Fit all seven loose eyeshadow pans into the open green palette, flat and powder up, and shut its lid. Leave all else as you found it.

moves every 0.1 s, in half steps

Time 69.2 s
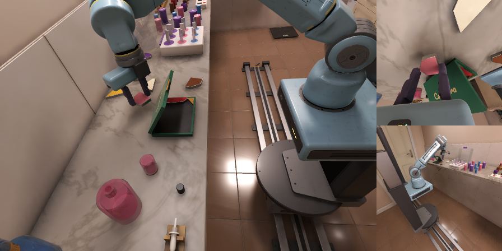C548 R460582356509599492568500573039e522521407

R520418484502518502500e527460486
R537414473504532500500
R552416460504546500500
R565430450504560502500
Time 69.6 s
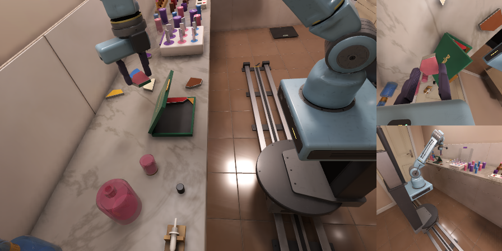C548 R468564350506600492584499555039e530509403

R571448444506568503500
R576470440508568501500
R573494442506568499500e545458468
R569520448506566499500e533472473
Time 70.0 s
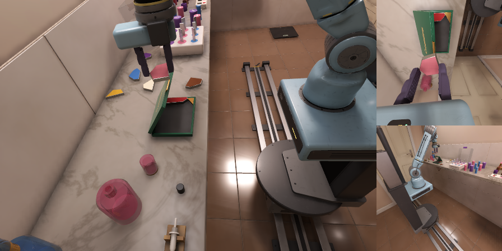C548 R484557337501600496600500506039e542497396

R565542452506560499500
R552560458504548498500
R537566471502534498500
R519554486502518498500
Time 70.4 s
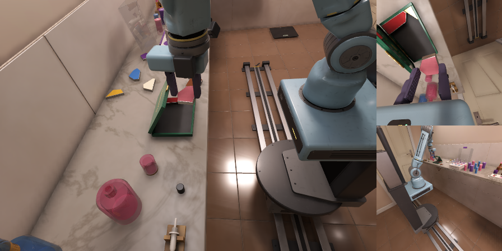C548 R495568329500600500596500470039e545495390

R507534495500506500500
R486510501
R467492505
R447480505
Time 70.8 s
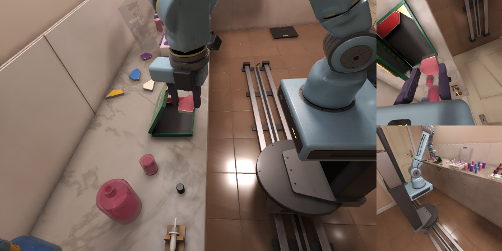C548 R493572329500600500595500468039e542497390

R435474506
R425480505e459532490
R423494507502502500500e453538488
R427506508
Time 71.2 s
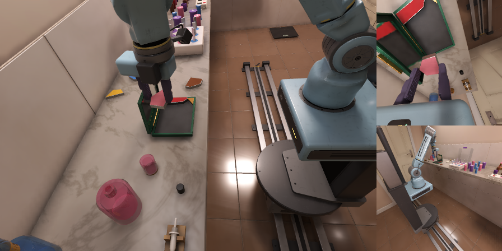C548 R478568330501600500595499468039e534503387

R435514504
R451518504
R466516503
R484510503
